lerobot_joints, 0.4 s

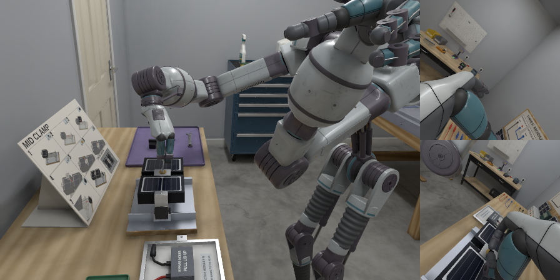R joints 75 28 -52 88 84 -80 -37, 724 -11 162, 0 0 -100, 8 100 0, 0, tips 24 42 134, 28 70 136, 9 55 82. L joints 71 -4 30 130 -28 -89 57, 637 527 579, 97 7 -24, 7 -100 -1, 119, tips 21 14 152, 30 -130 154, 6 -130 154. Torso joints 528. Base. Camera 941 859 612, -36 -85 -39, -93 38 3
{"right_j1.pos": 74.8, "right_j2.pos": 28.0, "right_j3.pos": -51.9, "right_j4.pos": 88.4, "right_j5.pos": 83.7, "right_j6.pos": -79.7, "right_j7.pos": -37.2, "right_grip.pos": 0, "right_thumb_x.pos": 24.3, "right_thumb_y.pos": 42.1, "right_thumb_z.pos": 133.7, "right_index_x.pos": 27.6, "right_index_y.pos": 69.6, "right_index_z.pos": 135.7, "right_middle_x.pos": 8.9, "right_middle_y.pos": 54.8, "right_middle_z.pos": 81.5, "left_j1.pos": 70.8, "left_j2.pos": -3.7, "left_j3.pos": 29.9, "left_j4.pos": 130.0, "left_j5.pos": -28.1, "left_j6.pos": -88.7, "left_j7.pos": 57.5, "left_grip.pos": 100, "left_thumb_x.pos": 21.5, "left_thumb_y.pos": 13.6, "left_thumb_z.pos": 151.9, "left_index_x.pos": 29.9, "left_index_y.pos": -129.6, "left_index_z.pos": 153.6, "left_middle_x.pos": 5.8, "left_middle_y.pos": -130.1, "left_middle_z.pos": 154.5, "t1.pos": 528.3, "forward.pos": 0.0, "left.pos": 0.0, "turn_left.pos": 0.0}

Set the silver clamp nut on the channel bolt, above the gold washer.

{"right_j1.pos": 75.6, "right_j2.pos": 25.1, "right_j3.pos": -52.7, "right_j4.pos": 83.8, "right_j5.pos": 85.4, "right_j6.pos": -81.1, "right_j7.pos": -43.8, "right_grip.pos": 0, "right_thumb_x.pos": 24.9, "right_thumb_y.pos": 45.8, "right_thumb_z.pos": 132.3, "right_index_x.pos": 28.1, "right_index_y.pos": 66.3, "right_index_z.pos": 134.1, "right_middle_x.pos": 8.9, "right_middle_y.pos": 54.9, "right_middle_z.pos": 81.7, "left_j1.pos": 70.8, "left_j2.pos": -3.7, "left_j3.pos": 30.0, "left_j4.pos": 130.0, "left_j5.pos": -28.1, "left_j6.pos": -88.7, "left_j7.pos": 57.5, "left_grip.pos": 100, "left_thumb_x.pos": 21.3, "left_thumb_y.pos": 13.5, "left_thumb_z.pos": 151.9, "left_index_x.pos": 29.9, "left_index_y.pos": -129.5, "left_index_z.pos": 153.6, "left_middle_x.pos": 5.8, "left_middle_y.pos": -130.0, "left_middle_z.pos": 154.5, "t1.pos": 528.2, "forward.pos": 0.0, "left.pos": -0.1, "turn_left.pos": 0.0}
